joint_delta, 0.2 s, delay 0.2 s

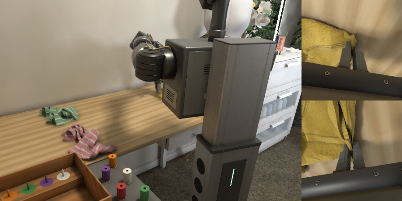R joints 96 3 -133 47 -52 42 -138, 669 -136 814, -7 20 -98, 97 23 -3, 7. L joints 94 -10 -122 48 -58 27 87, 638 -10 815, 2 -14 -99, 93 36 -3, 6. Torso joints 665. Base. Camera -791 568 1392, 87 -32 -39, -33 -94 4

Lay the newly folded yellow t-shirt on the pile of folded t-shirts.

R576579567669470426539499 L562546575645459434560501 B500500500
